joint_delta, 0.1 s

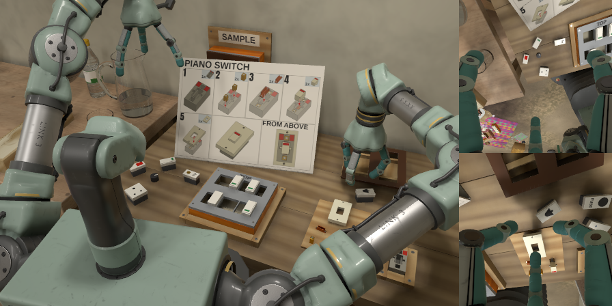R joints 122 52 -114 88 -108 113 -40, 508 -364 94, 0 1 -100, -81 -58 0, 56, tips 0 -36 147, 31 18 147, -31 18 146. L joints 137 6 -132 31 -100 151 -134, 549 167 341, 0 0 -100, 0 -100 0, 142, tips 0 82 147, 71 -41 147, -71 -41 147. Torso joints 188. Base. Camera -273 -247 707, 78 21 -59, 23 -97 -4

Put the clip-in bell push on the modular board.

R472526483470493460389501t500501500i500500500m500500500 L500501500501500500500500 B500500500
